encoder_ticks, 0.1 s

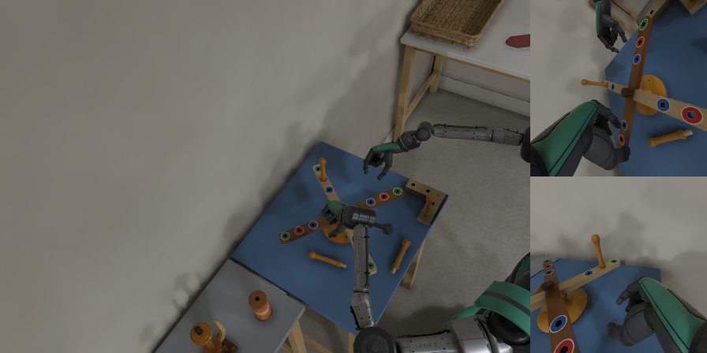R joints 81 30 -81 63 108 -38 15, 663 -34 95, -17 63 -76, 97 25 -1, 21, tips 15 22 124, 15 73 126, 6 43 74, -10 40 66, -21 39 59. L joints 85 59 -72 107 61 -69 -9, 578 248 170, 25 44 -86, -68 71 17, 20, tips 15 -22 124, 15 -72 125, 6 -43 74, -10 -40 66, -21 -39 60. Torso joints 230. Base. Camera 62 711 1401, 53 -29 -80, -63 -76 -15
2974,2394,1128,2764,3278,1614,2219,21,15,22,124,15,73,126,6,43,74,-10,40,66,-21,39,59,3019,2722,1227,3260,2746,1263,1942,20,15,-22,124,15,-72,125,6,-43,74,-10,-40,66,-21,-39,60,230,0,0,2048

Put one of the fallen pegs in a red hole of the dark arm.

2974,2393,1128,2764,3278,1614,2219,20,15,22,124,14,72,126,6,44,74,-10,40,66,-21,39,59,2980,2747,1249,3187,2904,1327,1806,20,15,-23,124,15,-71,125,6,-43,74,-10,-41,66,-21,-39,60,230,0,0,2048
